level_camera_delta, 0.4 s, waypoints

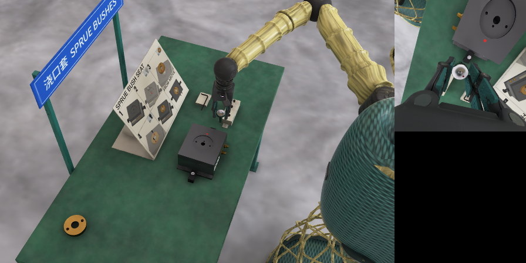R 126 1329 1165, 0 100 0, -99 0 17, 34. Camera 1477, 2 78 62, 100 -2 0

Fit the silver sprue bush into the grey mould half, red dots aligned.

R468457437500575500491
